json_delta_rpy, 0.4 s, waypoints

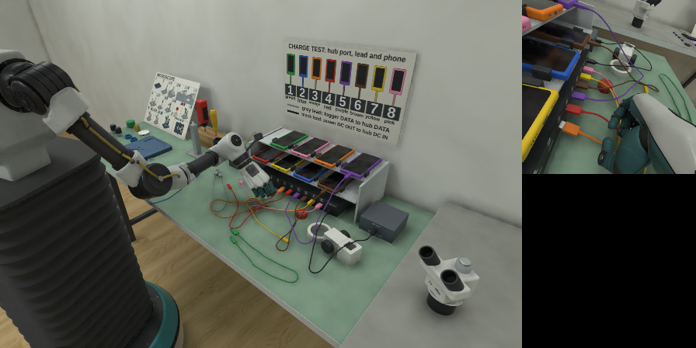R 417 -570 787, 29 -19 -94, -54 -84 0, 5, tips 17 33 106, 18 62 108, 6 44 75, -10 40 66, -22 39 59. Base. Camera -433 -944 1442, 77 36 -52, 41 -91 -4

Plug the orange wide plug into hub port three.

{"arm": {"position": {"x": 35.3, "y": -20.8, "z": -17.8}, "rotation": {"roll": -10.0, "pitch": 0.0, "yaw": 9.6}, "middle": {"middle_x": -0.1, "middle_y": 0.1, "middle_z": 0.2}, "ring": {"ring_x": 0.0, "ring_y": 0.2, "ring_z": 0.0}, "little": {"little_x": 0.2, "little_y": -0.1, "little_z": -0.1}}, "base": {"forward": -0.1, "left": 0.0, "turn_left": 0.0}}
